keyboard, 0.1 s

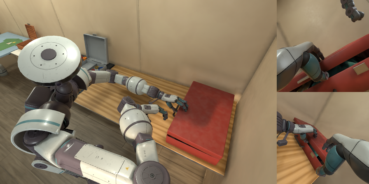R 83 805 618, 33 94 3, 94 -33 9, 80, tips 21 8 153, 30 109 155, 5 108 155. L 277 872 739, 64 67 -38, -58 74 33, 56, tips 22 -20 153, 30 -96 155, 6 -96 155. Base. Camera 1006, -3 67 74, 100 4 0

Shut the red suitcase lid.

L> a2 f3 w1 j1 x2
